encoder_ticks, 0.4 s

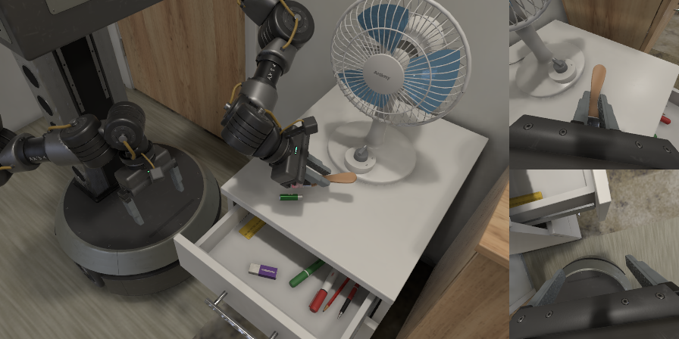R joints -7 8 -33 123 -15 -103 48, 326 -113 572, 21 0 -98, 0 -100 0, 110. L joints 55 6 -98 78 53 -109 49, 605 109 664, 57 50 -65, 46 -85 -25, 16. Torso joints 578. Camera 824 -400 1272, -42 53 -74, 78 63 1
1971,2143,1673,3447,1878,874,2599,110,2676,2113,934,2940,2653,806,2610,16,578

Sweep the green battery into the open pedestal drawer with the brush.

1971,2143,1673,3447,1878,873,2599,110,2696,2112,892,2956,2652,756,2654,0,578
